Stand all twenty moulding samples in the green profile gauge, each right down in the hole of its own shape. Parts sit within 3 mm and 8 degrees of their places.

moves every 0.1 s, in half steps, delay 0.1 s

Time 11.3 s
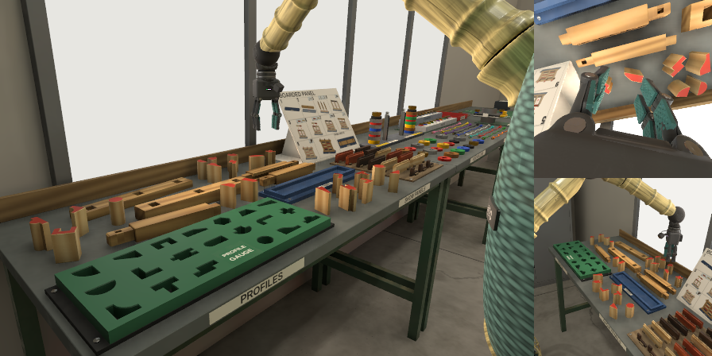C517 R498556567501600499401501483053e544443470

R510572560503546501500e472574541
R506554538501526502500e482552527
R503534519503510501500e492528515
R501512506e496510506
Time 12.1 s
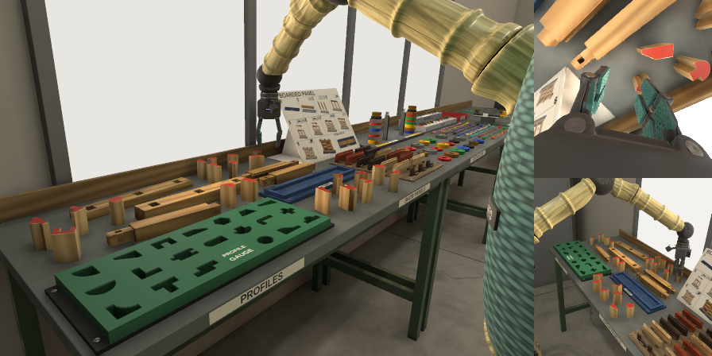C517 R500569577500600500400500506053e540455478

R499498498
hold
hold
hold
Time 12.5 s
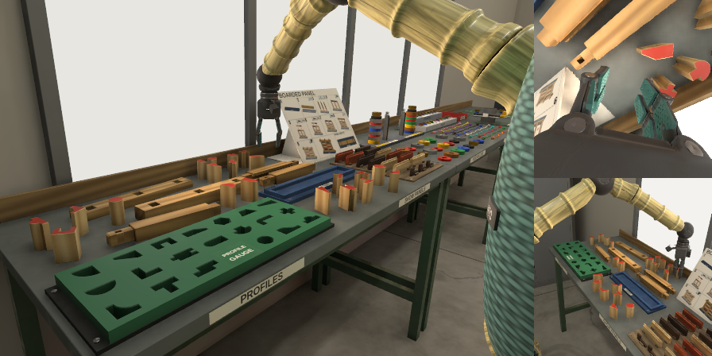C517 R500569577500600500400500506053e540455478

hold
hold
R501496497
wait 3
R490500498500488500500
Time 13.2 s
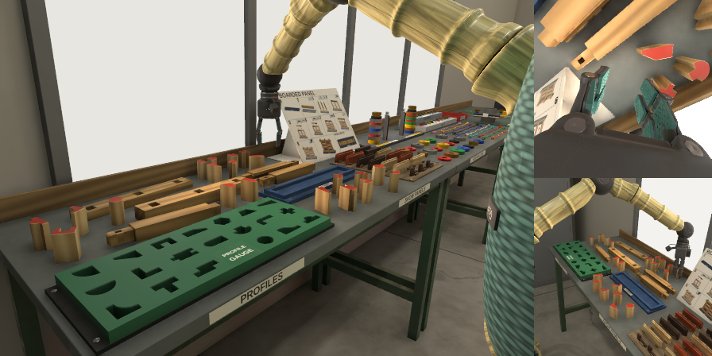C517 R500569577500600500400500506053e540455477

R479500499500474500500
R473498500500456500500
R472500498500438500500
R472498498500428500500
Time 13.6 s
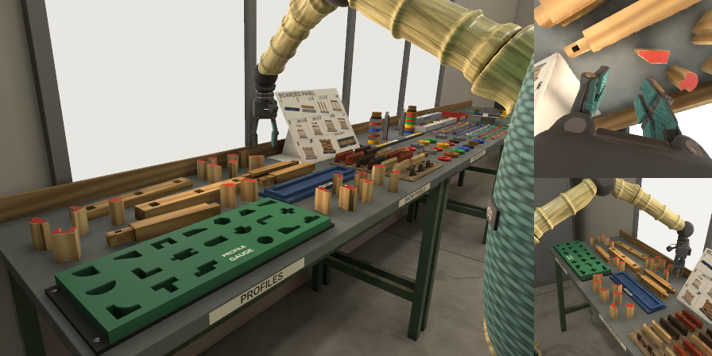C517 R495569577501600500404500473053e542456480

R470498499500424500500
R470500499501424502500
R470500499501424502500e512510519
R470498499500422500500
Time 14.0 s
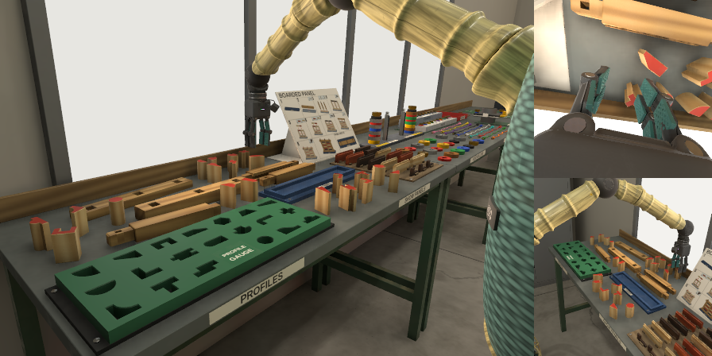C517 R488569577500600500435500424053e545458485

R470498498500424500500
R470498499500430500500
R475500499500438500500
R477498498501456502500
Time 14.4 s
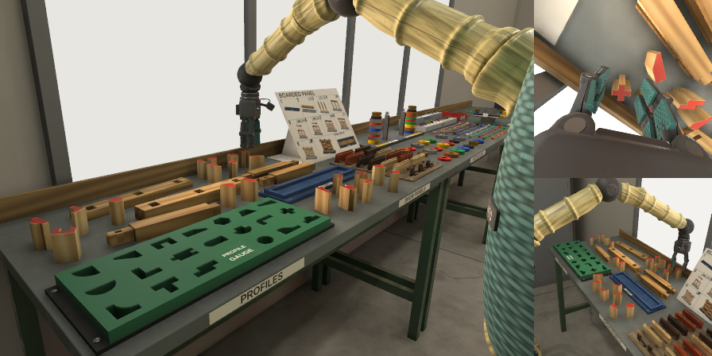C517 R483569577501600500478500402053e547460488

R481498498501476502500
R488498499500490500500
hold
R500500500500500500500
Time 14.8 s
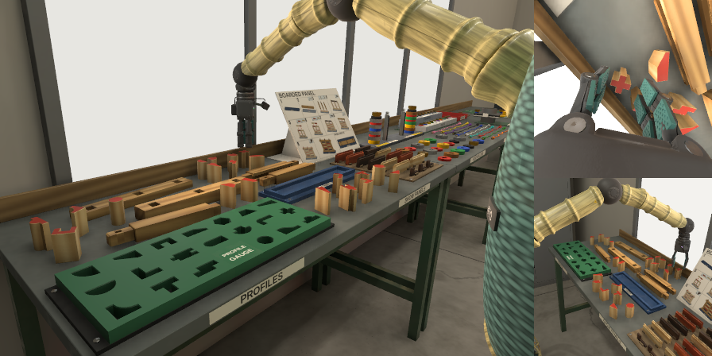C517 R479569577500600500495500400053e547463490

R502498499
hold
hold
hold
R504510498
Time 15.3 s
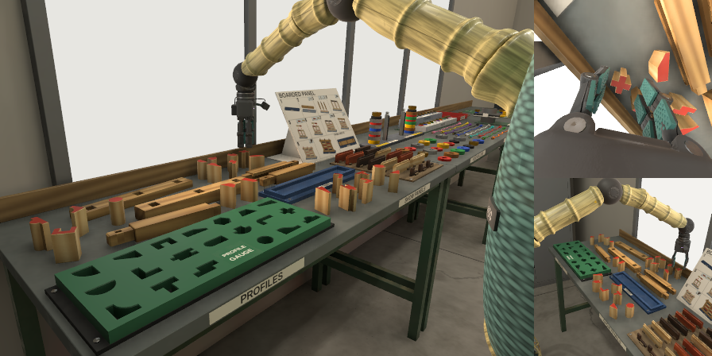C517 R479569577500600500495500400053e547463490

R506524499
R507540501
R505548502
R503538501
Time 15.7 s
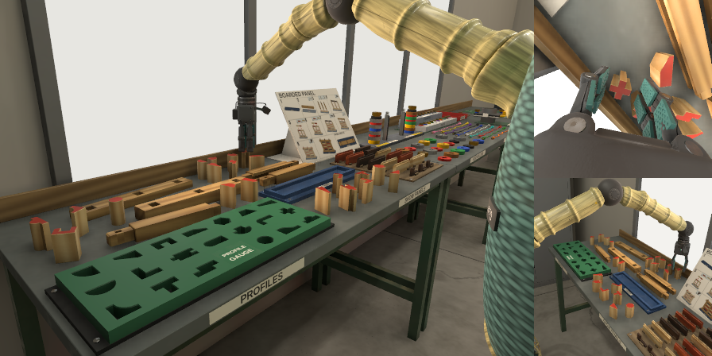C517 R481576577500600500495500400053e547466492

R501522497
R501508497
hold
hold
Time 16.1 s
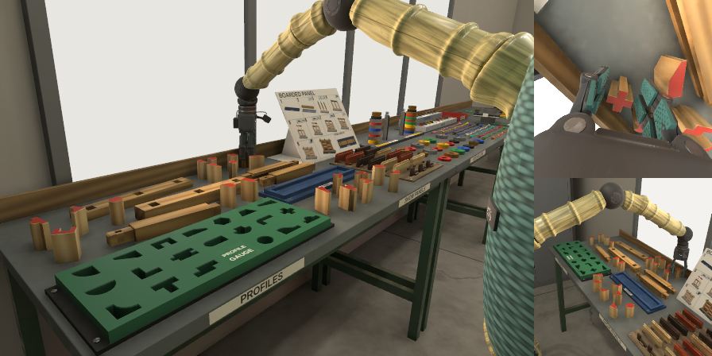C517 R481581578500600500495500400053e546468492

hold
R499498498500500500478
hold
hold
hold
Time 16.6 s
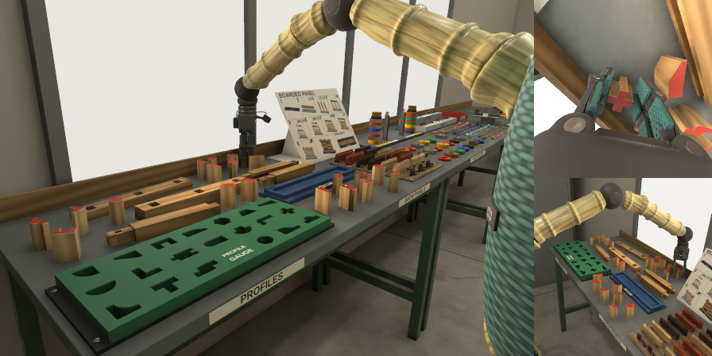C517 R481581578500600500495500400037e546468492

R499488498
R499472498
R501446497500500500490
R502420495
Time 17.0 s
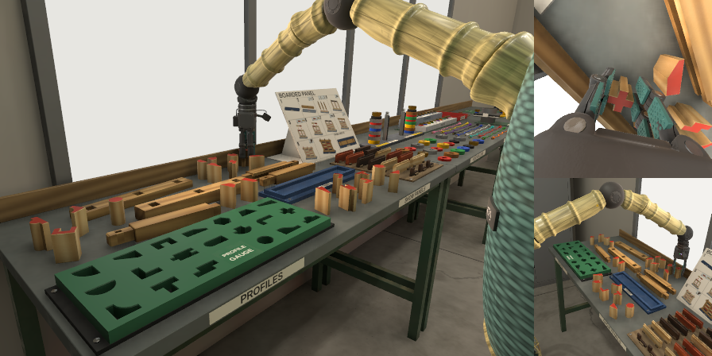C517 R481577577500600500495500400037e548465491

R507412474500498500500
R514424439500496500500
R519444410500490500500e519402441
R523464392499482498500
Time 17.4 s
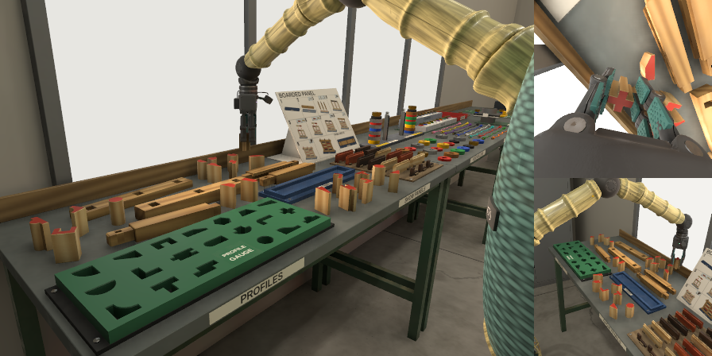C517 R483560569499600500497500400037e552447482

R525480386499476498500
R526492384499474498500
R528496383499474498500
R525496382497472499500
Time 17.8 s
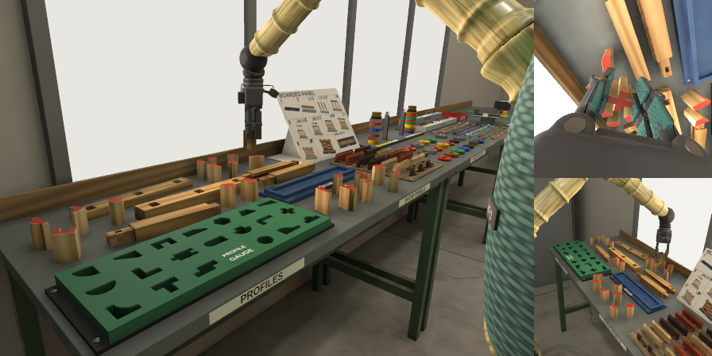C517 R488556544500600501515501401037e559429469

R524498380497472499500
R525502382499472498500
R525504382499472498500
R523502383497472499500
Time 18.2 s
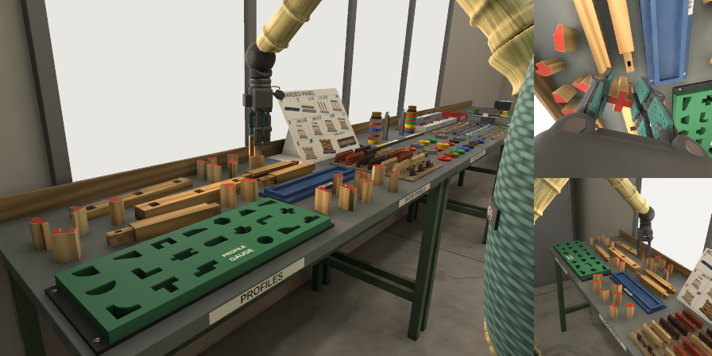C517 R494556518500600501536501407037e565418458

R525504382498472501500
R526504384498472501500e521466449
R524506384499474498500e517470449
R523506383499474498500e518472455
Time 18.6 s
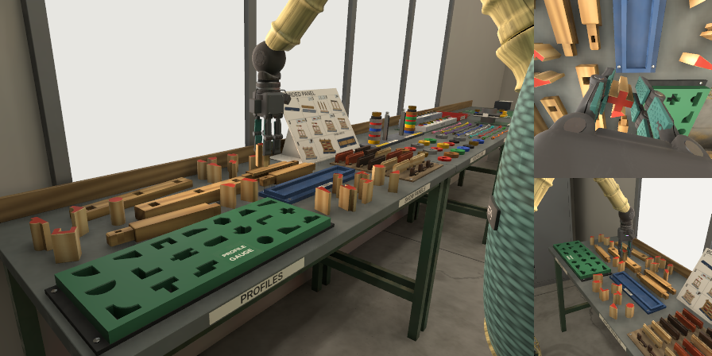C517 R500557493499600501555501416037e570410447

R523506383497472499500e516474456
R524506384497474499500e516476456
R522506390498478501500
R522508401498484501500
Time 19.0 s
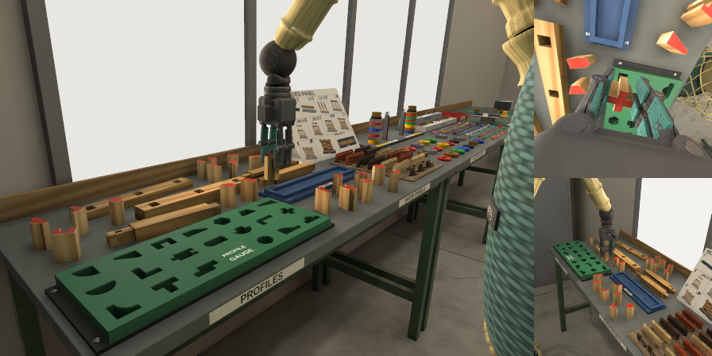C517 R505558470500600500569500427037e573405439

R517506424499492498500
R510504450
R502502474
R500500491498500501500
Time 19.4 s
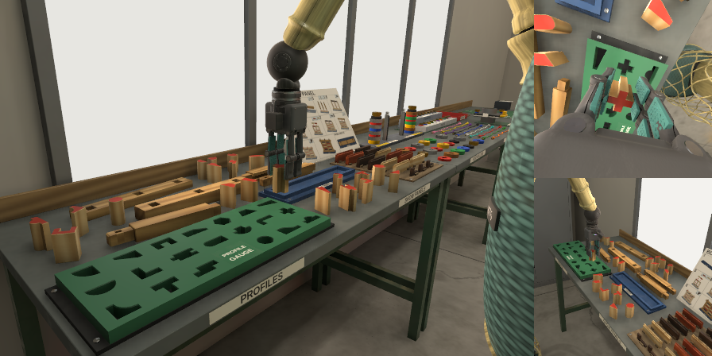C517 R509559453500600501574500433037e574402430

hold
hold
hold
hold
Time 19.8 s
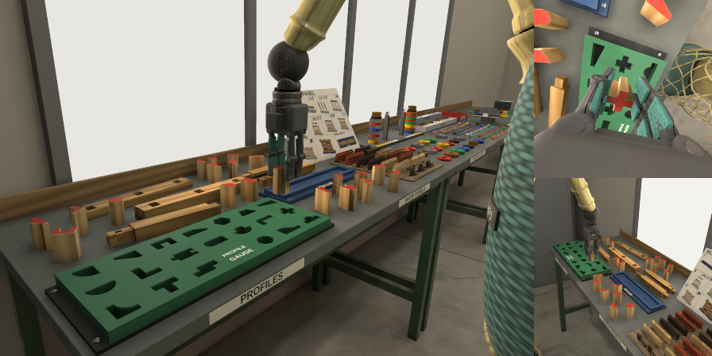C517 R509559452500600500574500433037e574402430

hold
hold
hold
R511506512
R520514526
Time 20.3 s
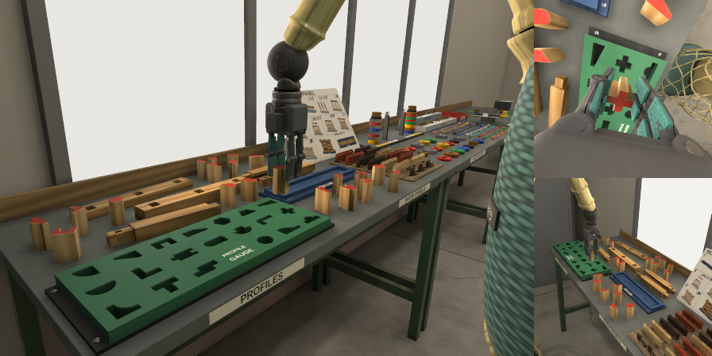C517 R509560453500600500574500433037e574403431

R522534529
R519554524
R510556511
R502546504
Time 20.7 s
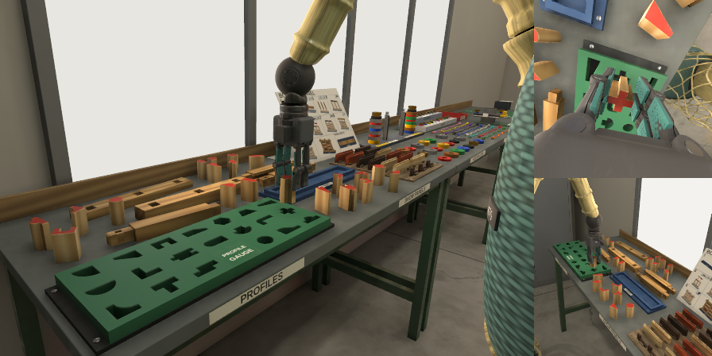C517 R513570458500600499574500433037e569407438

R500536500
R500530500
R500524500500498500500
R501522497
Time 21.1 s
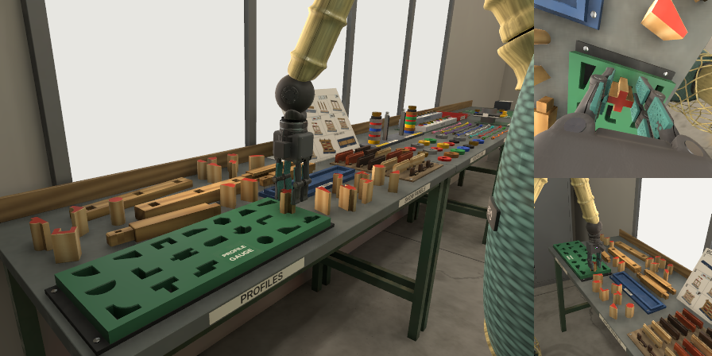C517 R513577458500600500574500433037e563411440

R499512498
R500504500
R500504500
hold
R500504500500500500510
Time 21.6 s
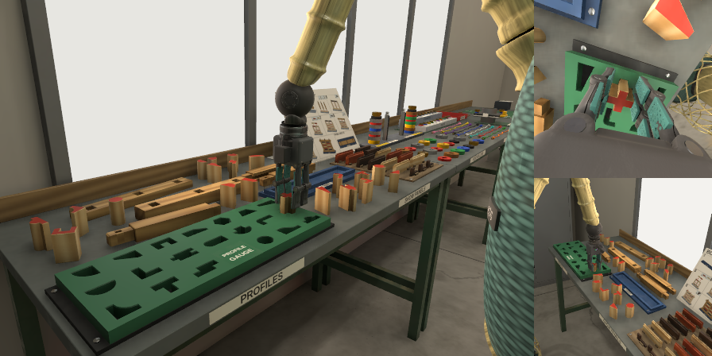C517 R513578458500600500575500433037e562412441

R500502500
R500500500
R500494500
R502490499
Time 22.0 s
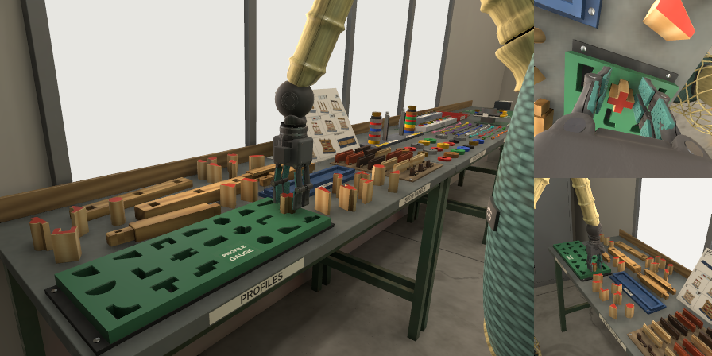C517 R513578458500600500575500433047e562411441

R499478498
R501462502500502500500
R510448511500512500500
R520444521500526500500e545470475
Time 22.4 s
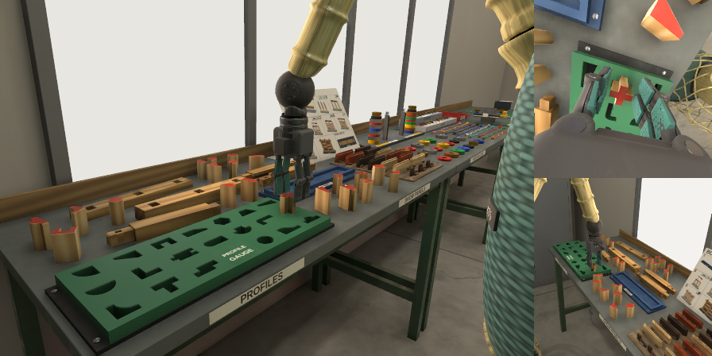C517 R514571459500600500572500431047e569407439

R527458531500546500500
R533476539500562500496
R535488543500570500500
R536492544500572500500
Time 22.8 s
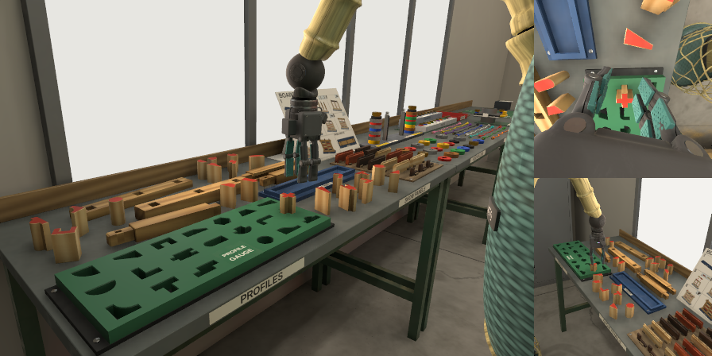C517 R521564467499600500536500407043e574403434

R536496544500572500500
R538498544501572497500
R538500544501572497500
R536502544500572500500
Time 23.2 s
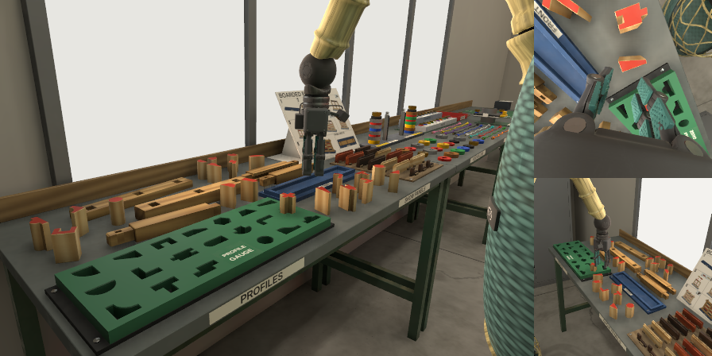C517 R529564477500600500480500402043e572403430

R536506544500572500500e472508489
R536508544502572499500
R535506543502572499500
R538506544500572500500
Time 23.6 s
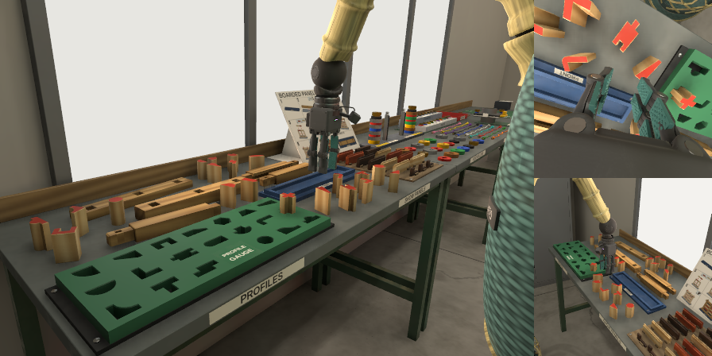C517 R537565487500600500431500428043e567405429

R539510545500572500500
R536512544502570499500
R535510543502564499500
R534508541500552500500
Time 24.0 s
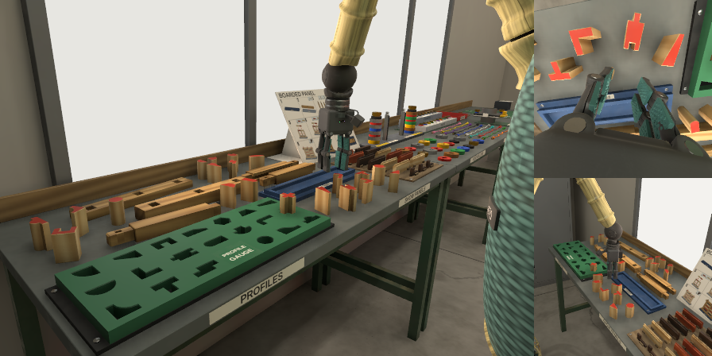C517 R545567496500600500405500468043e562408431

R530510536500532500500e480518517
R520508526502514499500e487512514
R510504511e496504509
Re499502503
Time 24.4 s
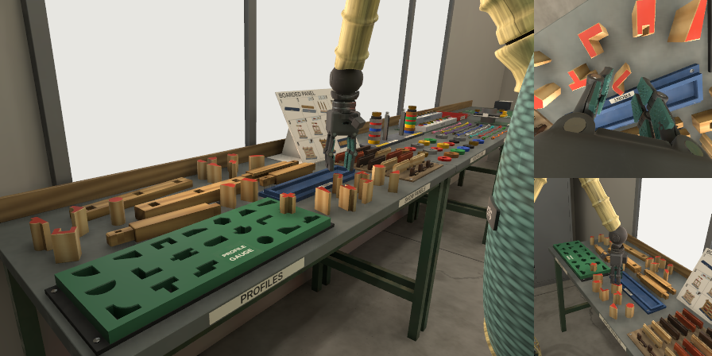C517 R550569503500600500401500489043e559411435

hold
hold
hold
R502512499
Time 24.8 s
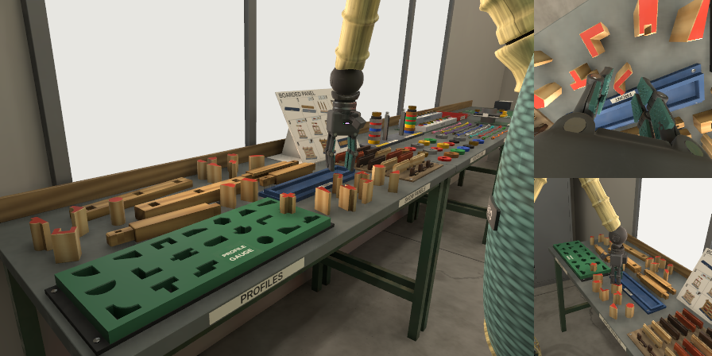C517 R550569503500600501401500488043e559412435

R504526498
R504540500
R503546501
R502538499
